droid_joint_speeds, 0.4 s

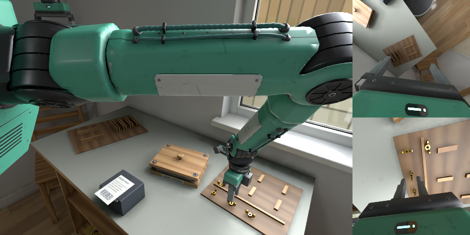R joints 57 100 -109 101 -95 38 -46, 251 -658 61, 0 0 -100, 75 -66 -1, 29. L joints 113 16 -93 80 111 -98 65, 606 19 541, 0 0 -100, 0 100 0, 110. Torso joints 821. Base. Camera -252 -444 614, 90 -1 -45, -1 -100 1

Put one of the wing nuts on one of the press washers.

[-0.08, -0.16, -0.08, -0.14, 0.01, -0.17, 0.06, 0.73, 0.00, 0.00, 0.00, 0.01, 0.00, 0.00, 0.00, 0.00, 0.000, 0.000, 0.000, 0.000]
